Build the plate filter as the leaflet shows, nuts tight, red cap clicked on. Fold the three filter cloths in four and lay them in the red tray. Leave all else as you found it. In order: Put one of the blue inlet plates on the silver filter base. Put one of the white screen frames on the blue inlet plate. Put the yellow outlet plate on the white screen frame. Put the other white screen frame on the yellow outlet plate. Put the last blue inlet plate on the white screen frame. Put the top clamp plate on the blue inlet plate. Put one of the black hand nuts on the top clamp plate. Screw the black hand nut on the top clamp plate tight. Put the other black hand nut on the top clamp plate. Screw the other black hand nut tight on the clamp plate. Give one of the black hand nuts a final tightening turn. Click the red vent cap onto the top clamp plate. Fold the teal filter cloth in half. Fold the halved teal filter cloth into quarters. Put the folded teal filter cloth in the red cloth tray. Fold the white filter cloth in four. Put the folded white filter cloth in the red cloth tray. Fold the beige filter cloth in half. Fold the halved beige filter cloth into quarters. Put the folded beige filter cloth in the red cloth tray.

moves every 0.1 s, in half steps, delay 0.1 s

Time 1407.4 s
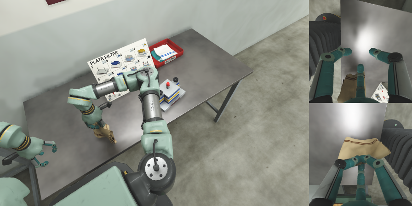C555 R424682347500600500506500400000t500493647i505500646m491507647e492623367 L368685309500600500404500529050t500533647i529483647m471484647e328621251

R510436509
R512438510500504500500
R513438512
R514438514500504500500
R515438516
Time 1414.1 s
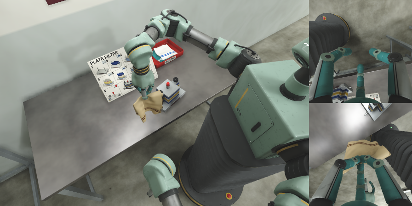C555 R487644365500600500589500455000t500493647i505501646m490506647e515597428 L504685280500600500432500427050t500533647i529483647m471484647e539621219

B471451548
B473455545
B476459541
B478463537
B480467533
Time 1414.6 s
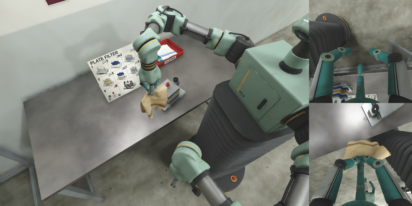C555 R493644370500600500595500470000t500493647i505501646m490506647e510597437 L524685290500600500445500417050t500533647i529483647m471484647e568621235

B483472529
B485476524
B488481519
B491486515
B494491510
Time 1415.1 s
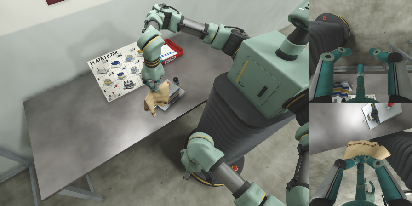C555 R497644374500600500598500480000t500494647i505501646m490506647e507597442 L535685297500600500454500411050t500533647i529483647m471484647e585621247

B497495505
hold
hold
hold
hold
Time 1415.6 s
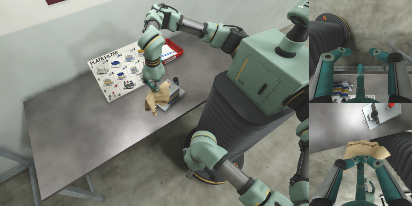C555 R497644374500600500598500481000t500494647i505501646m490506647e506597442 L536685298500600500455500411050t500533647i529483647m471484647e587621248

hold
hold
hold
hold
hold
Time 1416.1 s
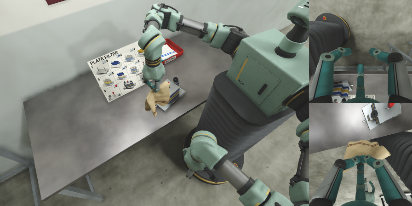C555 R497644374500600500598500481000t500494647i505501646m490506647e506597442 L537685298500600500455500411050t500533647i529483647m471484647e587621248

hold
hold
hold
hold
hold
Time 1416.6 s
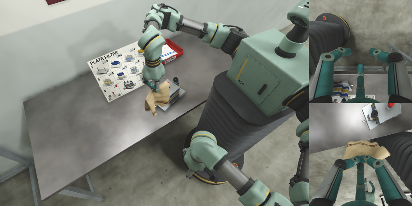C555 R497644374500600500598500481000t500494647i505501646m490506647e506597442 L537685298500600500455500411050t500533647i529483647m471484647e587621248

hold
hold
hold
hold
hold
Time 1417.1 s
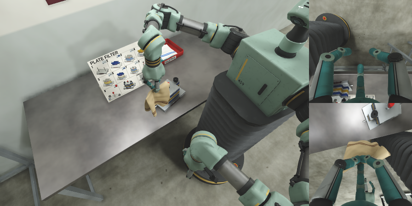C555 R497644374500600500598500481000t500494647i505501646m490506647e506597442 L537685298500600500455500411050t500533647i529483647m471484647e587621248

hold
hold
hold
hold
hold
hold
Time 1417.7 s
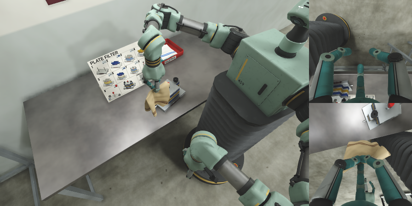C555 R497644374500600500598500481000t500494647i505501646m490506647e506597442 L537685298500600500455500411050t500533647i529483647m471484647e587621248

hold
R505496513500502500500
R508496527500506500500
R512496549500510500500
R517494566500512500500
R519494583500516500500
R520494593500518500500
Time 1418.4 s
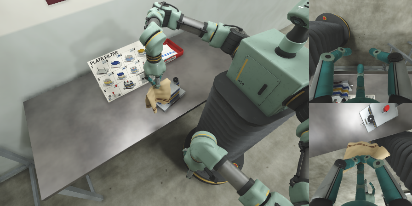C555 R499643382500600500597500475000t500494647i505501646m490506647e508598451 L537685298500600500455500411050t500533647i529483647m471484647e587621248

R522494598500520500500
R524494598500520500500
R525494600500520500500
R524496598502520499500
R525496600502520499500
